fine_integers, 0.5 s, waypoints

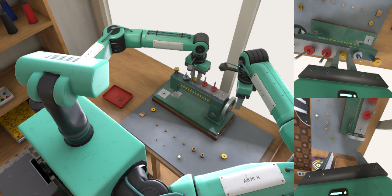R 625 -217 334, 0 0 -100, 91 40 0, 68. L 683 23 258, 0 0 -100, -3 100 0, 23. Base. Camera -33 -382 1068, 44 47 -76, 68 -73 -6
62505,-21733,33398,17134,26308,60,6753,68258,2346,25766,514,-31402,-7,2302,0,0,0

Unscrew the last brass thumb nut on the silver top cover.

62504,-21731,33433,17129,26312,55,6753,68199,2379,25768,17203,-26288,-48,2,-14,4,3
